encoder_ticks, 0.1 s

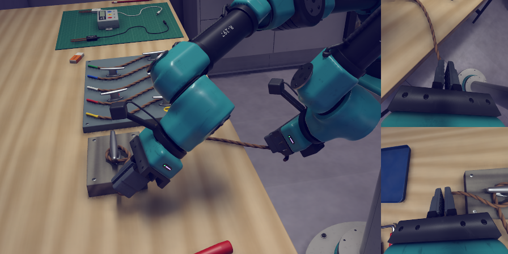R joints -20 80 29 121 -41 55, 914 93 907, 76 -11 -64, -15 -99 0, 6. L joints -4 42 106 60 28 58, 587 75 878, 24 -70 -68, -94 -33 1, 6. Camera 1045 661 1383, -35 -77 -54, -90 43 -3
1821,2954,2378,3424,1580,2676,6,2001,2525,3258,2733,2364,2704,6

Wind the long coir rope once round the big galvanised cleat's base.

1822,2950,2388,3420,1583,2683,0,2006,2527,3244,2723,2365,2714,0
